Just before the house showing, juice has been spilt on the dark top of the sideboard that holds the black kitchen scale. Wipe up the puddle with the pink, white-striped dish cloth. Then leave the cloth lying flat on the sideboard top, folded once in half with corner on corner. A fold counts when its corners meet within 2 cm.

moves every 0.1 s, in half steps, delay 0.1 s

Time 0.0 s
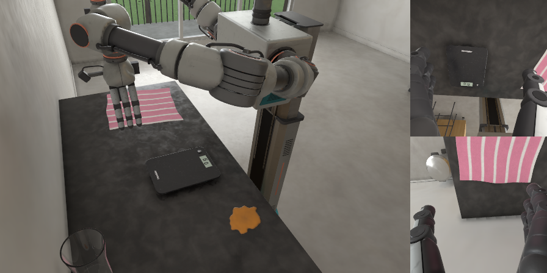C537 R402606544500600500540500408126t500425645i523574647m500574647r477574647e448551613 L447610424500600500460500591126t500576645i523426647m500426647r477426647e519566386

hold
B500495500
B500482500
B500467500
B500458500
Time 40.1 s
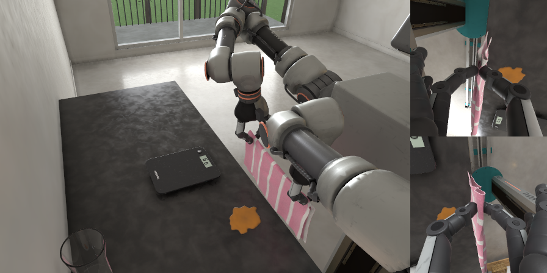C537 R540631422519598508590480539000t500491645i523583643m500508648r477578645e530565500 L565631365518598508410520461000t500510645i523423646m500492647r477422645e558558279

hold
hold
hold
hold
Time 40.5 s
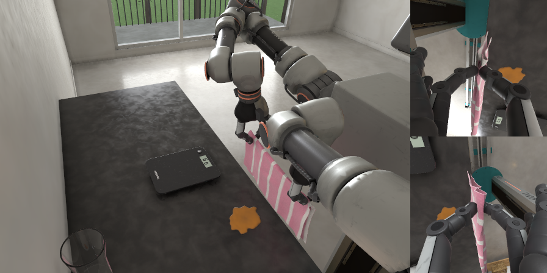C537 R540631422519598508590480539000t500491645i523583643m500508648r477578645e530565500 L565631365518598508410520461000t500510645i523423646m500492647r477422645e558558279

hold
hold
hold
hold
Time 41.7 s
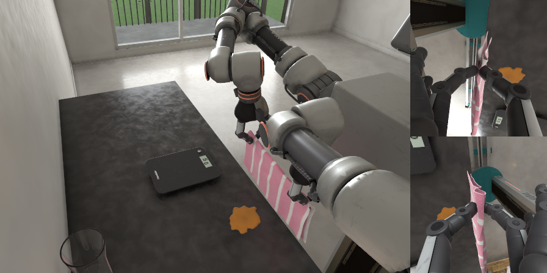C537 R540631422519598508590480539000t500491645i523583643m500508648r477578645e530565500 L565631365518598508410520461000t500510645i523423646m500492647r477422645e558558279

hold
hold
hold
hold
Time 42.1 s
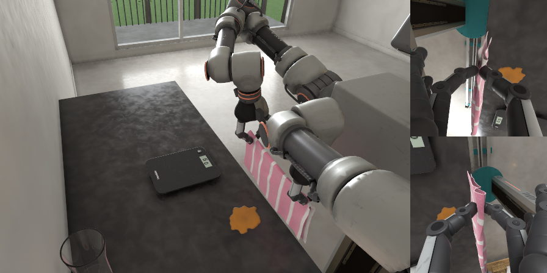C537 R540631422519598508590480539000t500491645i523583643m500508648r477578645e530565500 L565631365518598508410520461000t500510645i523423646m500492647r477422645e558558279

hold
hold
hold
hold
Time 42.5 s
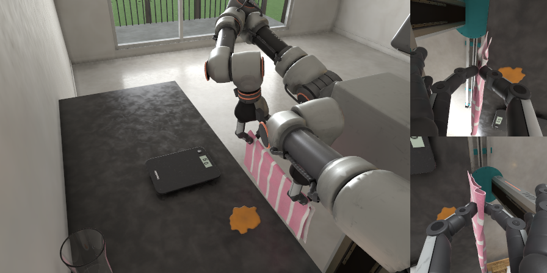C537 R540631422519598508590480539000t500491645i523583643m500508648r477578645e530565500 L565631365518598508410520461000t500510645i523423646m500492647r477422645e558558279

hold
hold
hold
R505520489 L504520488
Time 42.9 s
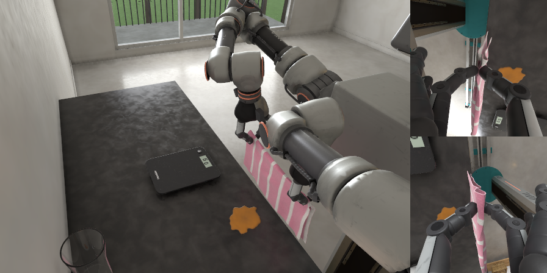C537 R540631422519598508590480539000t500491645i523583643m500508648r477578645e530565500 L565631365518598508410520461000t500510645i523423646m500492647r477422645e558558279

R506540477 L505540476
R488542472497500508500 L490544473498500506500
R468538472494500515500 L470540473495500514500
R458534480492500519500 L458536477492500519500
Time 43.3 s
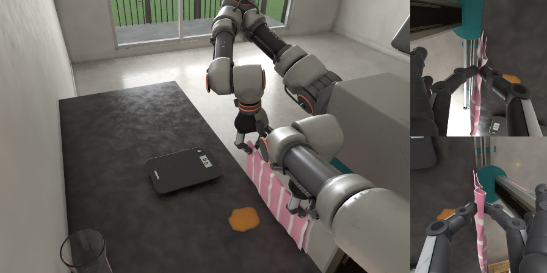C537 R538639417515599507590483540000t500491645i523583643m500508648r477578645e526561494 L563639360515599507410517460000t500510645i523423646m500492647r477422645e558561276

R454534482490500520500 L454532482490500520500
R450536481492500519500 L451534482493500517500
R449538478495500514500e475502477 L449538478495500514500
R448542477497500508500 L449544478
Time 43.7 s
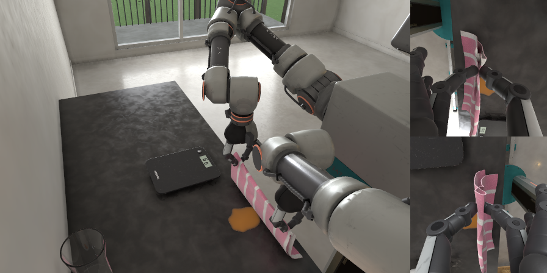C537 R528647412502600501591497540000t500491645i523583643m500508648r477578645e522560490 L553647356503600501408503460000t500510645i523423646m500492647r477422645e558560277

R449546478 L451546479499500504500
R452548481 L452548481
R454550482 L454548482
R454550482 L455550480
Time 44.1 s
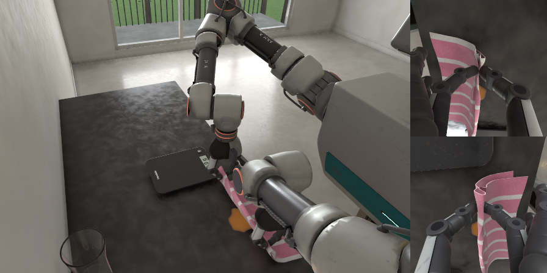C537 R517658407501600501591499540000t500491645i523583643m500508648r477578645e515561482 L542658351500600500408500460000t500510645i523423646m500492647r477422645e556567275

R454546482 L455548480
R458534482 L457534481
R466518485 L464518484
R480506493 L481508492
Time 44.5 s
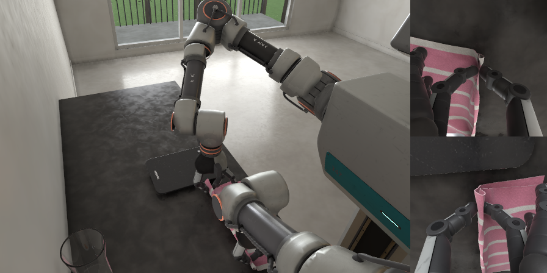C537 R507666403501600501591499540000t500491645i523583643m500508648r477578645e508563474 L532666346500600500408500460000t500510645i523423646m500492647r477422645e554574274

R494502498
hold
hold
hold
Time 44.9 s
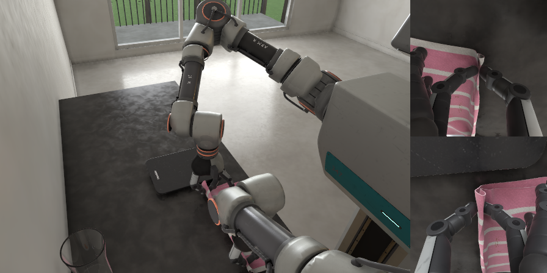C537 R506667402500600500591500540000t500491645i523583643m500508648r477578645e507564472 L531667346500600500408500460000t500510645i523423646m500492647r477422645e554576273

hold
hold
hold
hold
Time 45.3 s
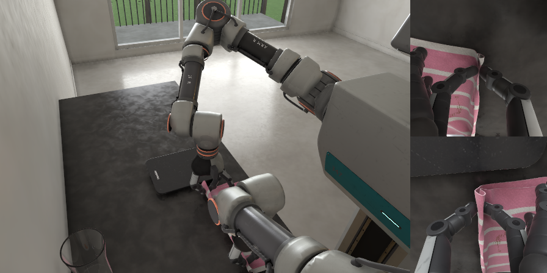C537 R506667402500600500591500540000t500491645i523583643m500508648r477578645e507564472 L531667346500600500408500460000t500510645i523423646m500492647r477422645e554575273

R485500494 L485500494
R469500488 L469500488
R464500484e491508489 L463500486
R464498484 L464498484
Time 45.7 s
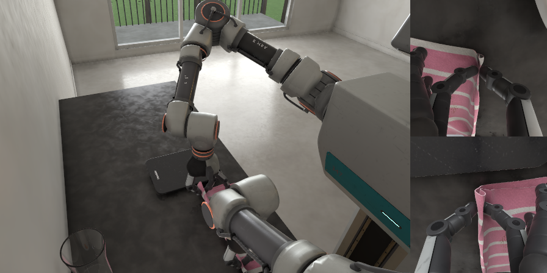C537 R502667401500600500591500540000t500491645i523583643m500508648r477578645e507564471 L527667344500600500408500460000t500510645i523423646m500492647r477422645e554576273

R463490486 L464490484
R464478484 L464478484
R474458489 L474458489
R486440495 L486440495e511462498
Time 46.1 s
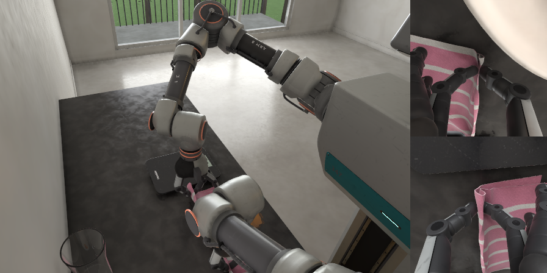C537 R494663397500600500591499540000t500491645i523583643m500508648r477578645e505564468 L519663341500600500408500460000t500510645i523423646m500492647r477422645e555577271

R496430499 L494432498
R500428500 L500428500
R498428499e520480517 L500428500
R498432499 L500432500
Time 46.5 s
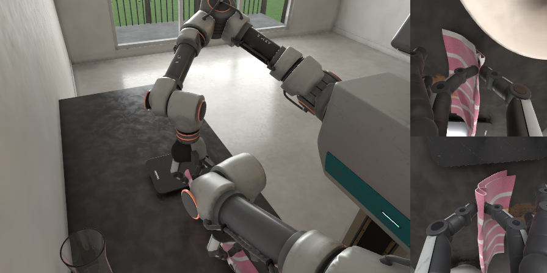C537 R493648397500600500591500540000t500491645i523583643m500508648r477578645e509558471 L518648340499600500408500460000t500510645i523423646m500492647r477422645e557569270

R515454506 L514454505
R532478513 L532476513
R543504519 L543504519
R545524520500500500500 L545524520
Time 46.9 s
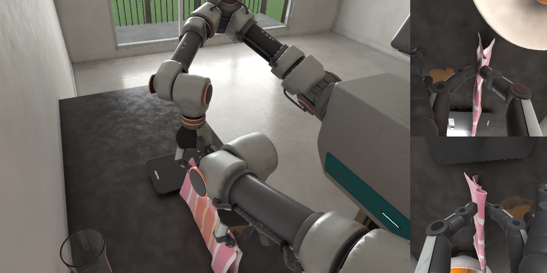C537 R497640399500600500591500540000t500491645i523583643m500508648r477578645e514556475 L522639342499600500408500460000t500510645i523423646m500492647r477422645e560563270

R545536520 L545536520
R548540519e502518518 L548540519
R548540519e500520517 L548542519
R548542519e501518513 L549542521
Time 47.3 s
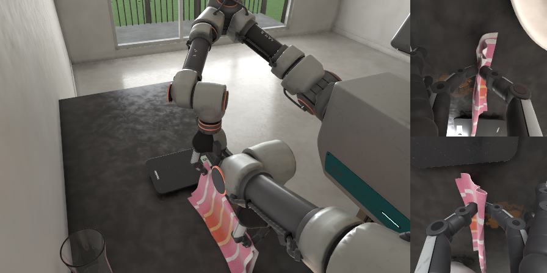C537 R508647403500600500592500540000t500491645i523583643m500508648r477578645e515558480 L533647347499600500408500460000t500510645i523423646m500492647r477422645e559564271

R546544521 L548544519
R545546520 L546546518
R545546520 L545548520
R546546518 L543546519
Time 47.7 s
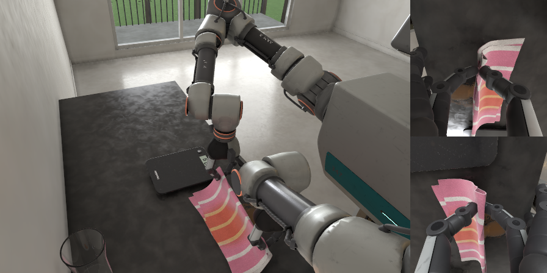C537 R518658408500600500591500540000t500491645i523583643m500508648r477578645e515562482 L543658351499600500408500460000t500510645i523423646m500492647r477422645e556566275

R546540518 L544540517
R543532519 L544532517501500498500
R542520518502500494500 L542520518502500494500e490510517
R538510515505500489500 L537510517504500488500e493514507
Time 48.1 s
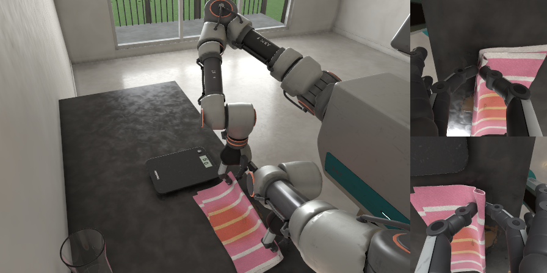C537 R528666412500600500591500540000t500491645i523583643m500508648r477578645e513565482 L553666356500600501409501460000t500510645i523423646m500492647r477422645e553569281

R534506515508500486500 L535506513505500486500e494520498
R531502512506500485500e496512505 L532502511507500487500e499520492
R529500511505500486500 L529500511507500487500e497518493
R531500512504500488500 L529500514505500486500e496520495
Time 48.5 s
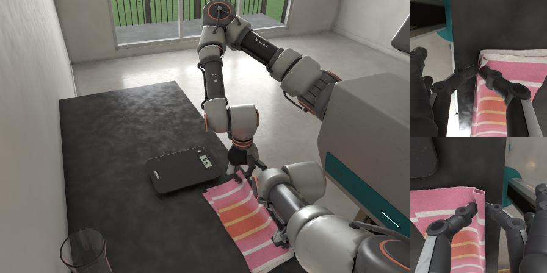C537 R535667415510599505591489540000t500491645i523583643m500508648r477578645e513566482 L560667359510599505409511460000t500510645i523423646m500492647r477422645e551573281

R529502514505500489500 L529502514505500486500e495522496
R526502511507500487500 L526500511505500489500e497518498
R515500506 L515500506503500492500e498512496
Le500506497
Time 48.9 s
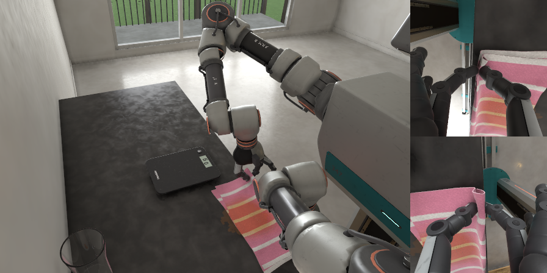C537 R541667418519598509590479539000t500491645i523583643m500508648r477578645e512568482 L566667362518598508410520460000t500510645i523423646m500492647r477422645e551577281

hold
hold
R500500500
hold
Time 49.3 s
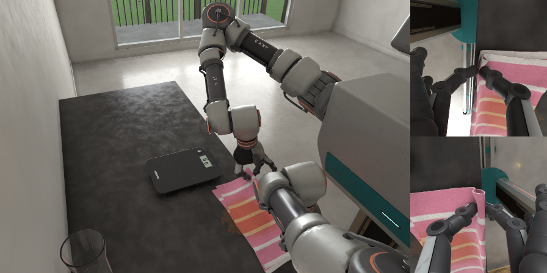C537 R542667418519598509590479539000t500491645i523583643m500508648r477578645e512568483 L567667362519598508411521460000t500510645i523423646m500492647r477422645e551577280

hold
hold
hold
hold
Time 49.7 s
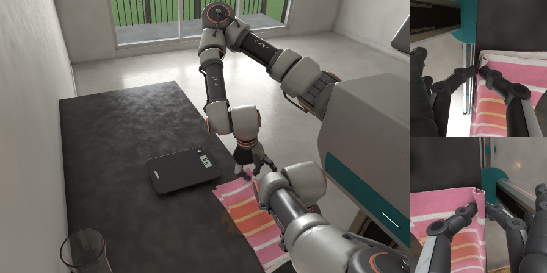C537 R542667418519598509590479539000t500491645i523583643m500508648r477578645e512568483 L566667362519598508411521460000t500510645i523423646m500492647r477422645e551577280

hold
hold
R500478500 L500478500
R500454500 L502454501
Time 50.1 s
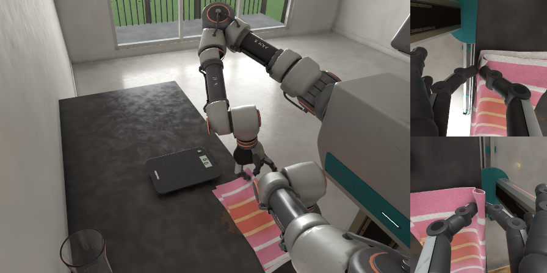C537 R542666418519598509590479539000t500491645i523583643m500508648r477578645e512568483 L566666362519598508411521460000t500510645i523423646m500492647r477422645e551577280

R502442501 L503442500
R502438501 L501436498
R500434500 L498434499
R498432499 L497432500
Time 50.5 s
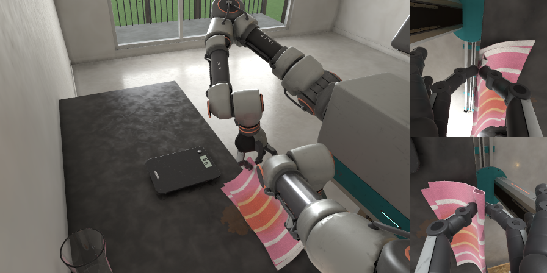C537 R542653418518598508590480540000t500491645i523583643m500508648r477578645e519564488 L567653362519598508410521460000t500510645i523423646m500492647r477422645e553571278

R494428498500500500500 L494428498499500502500
R492424497499500502500e528490520 L495426496
R495432496499500502500e521492515 L495434496499500502500
R494450498 L494448498499500502500
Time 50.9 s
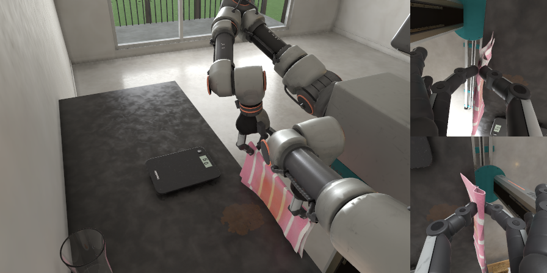C537 R541637418518598507590481540000t500491645i523583643m500508648r477578645e526561494 L566637361518598508410519460000t500510645i523423646m500492647r477422645e558562276

R496472499502500501500 L496472499
hold
R498500499500500500500
hold
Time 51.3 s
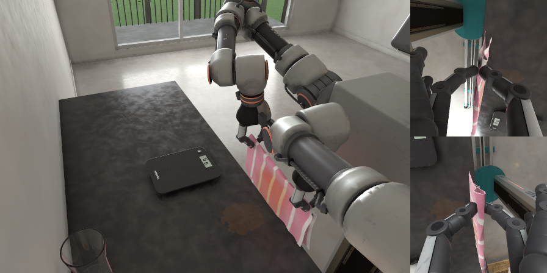C537 R540632417517598508590482540000t500491645i523583643m500508648r477578645e528560495 L565632361517598508410519460000t500510645i523423646m500492647r477422645e560559275

hold
hold
hold
hold
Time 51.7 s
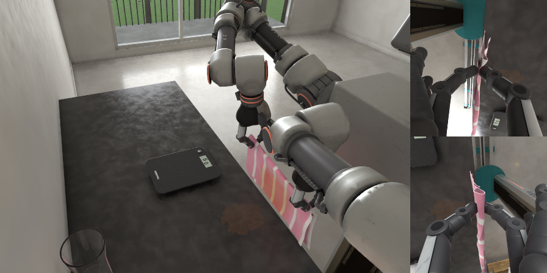C537 R540632417517598508590482540000t500491645i523583643m500508648r477578645e528560495 L565632361517598507410519460000t500510645i523423646m500492647r477422645e560559275

hold
hold
hold
hold
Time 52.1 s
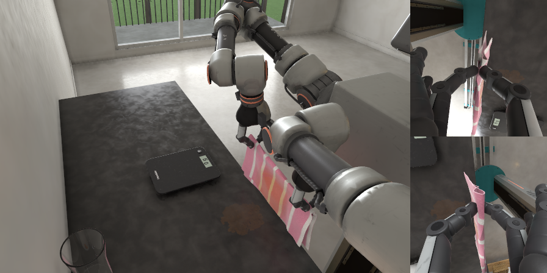C537 R540632417517598508590482540000t500491645i523583643m500508648r477578645e528560495 L565632361517598507410519460000t500510645i523423646m500492647r477422645e560559275

hold
hold
hold
hold
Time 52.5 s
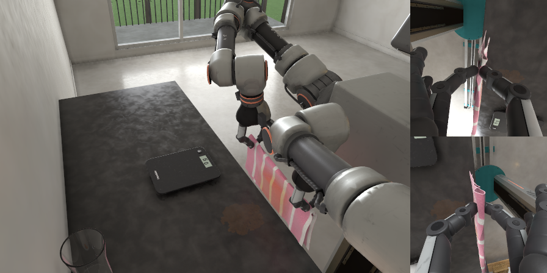C537 R540632417517598508590481540000t500491645i523583643m500508648r477578645e528560495 L565632361517598507410519460000t500510645i523423646m500492647r477422645e560559275

hold
hold
hold
hold
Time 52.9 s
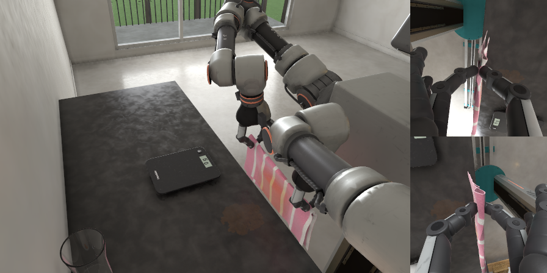C537 R540632417517598508590482540000t500491645i523583643m500508648r477578645e528560495 L565632361517598507410519460000t500510645i523423646m500492647r477422645e560559275

hold
hold
hold
hold
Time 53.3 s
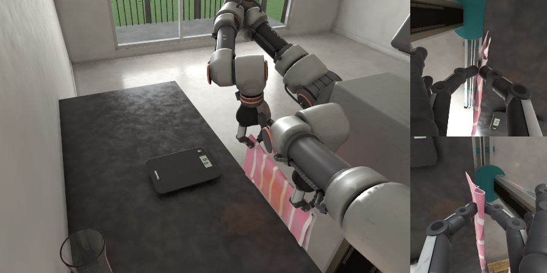C537 R540632417517598508590482540000t500491645i523583643m500508648r477578645e528560495 L565632361517598507410519460000t500510645i523423646m500492647r477422645e560559275

hold
hold
hold
hold
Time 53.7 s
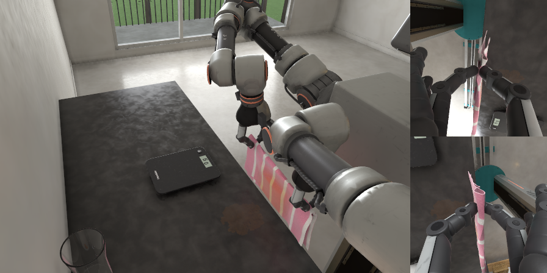C537 R540632417517598508590482540000t500491645i523583643m500508648r477578645e528560495 L565632361517598507410519460000t500510645i523423646m500492647r477422645e560559275

hold
hold
hold
hold
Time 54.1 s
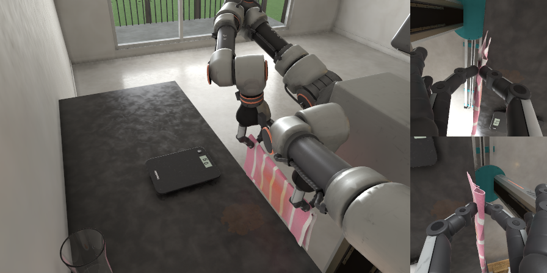C537 R540632417517598508590482540000t500491645i523583643m500508648r477578645e528560495 L565632361517598507410519460000t500510645i523423646m500492647r477422645e560559275

hold
hold
hold
hold
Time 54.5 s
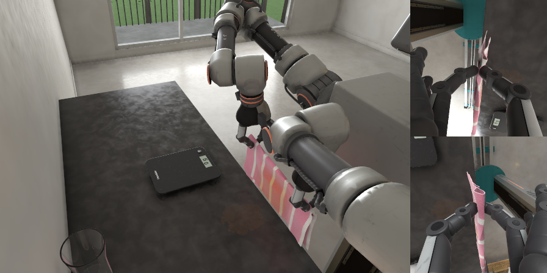C537 R540632417517598508590482540000t500491645i523583643m500508648r477578645e528560495 L565632361517598507410519460000t500510645i523423646m500492647r477422645e560559275

hold
hold
hold
hold
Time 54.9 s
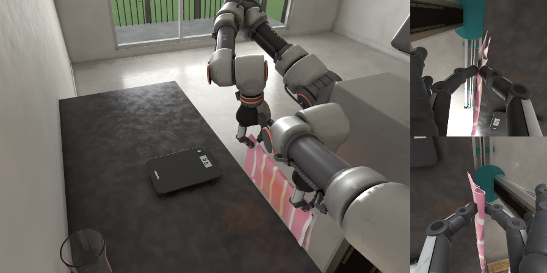C537 R540632417517598508590482540000t500491645i523583643m500508648r477578645e528560495 L565632361517598507410519460000t500510645i523423646m500492647r477422645e560559275

hold
hold
hold
hold
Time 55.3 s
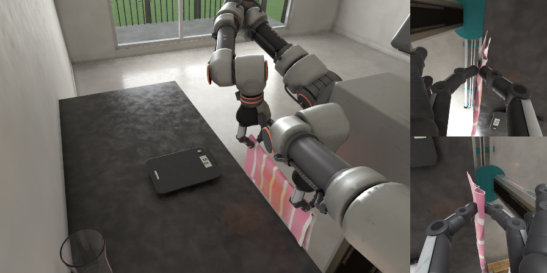C537 R540632417517598508590482540000t500491645i523583643m500508648r477578645e528560495 L565632361517598507410519460000t500510645i523423646m500492647r477422645e560559275

B500497500
B500492500
B500484500
B500476500
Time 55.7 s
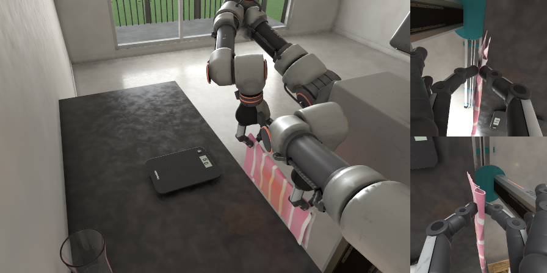C537 R539632419517598508590482540000t500491645i523583643m500508648r477578645e527560496 L564632362517598508410519460000t500510645i523423646m500492647r477422645e559559276

B500469500
B500462500
B500456500
B500450501
